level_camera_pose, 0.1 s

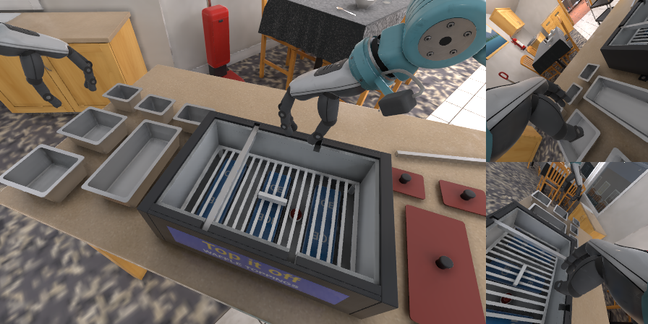R 103 280 302, -2 100 -2, -80 -1 60, 27, tips 15 26 124, 21 68 126, 5 67 125. L -349 272 414, 0 100 0, -58 0 -82, 57, tips 15 -11 124, 21 -83 126, 4 -83 126. Base. Head 0 50. Camera 457, 0 77 64, 100 0 0
R526570326498600498420499560027t500500500i500500500m500500500 L413568354500600500442500418057t500500500i500500500m500500500 B500500500 E500500

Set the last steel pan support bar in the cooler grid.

R539573328499600499429500570027i500501500 L413568354500600500442500418058 E501500
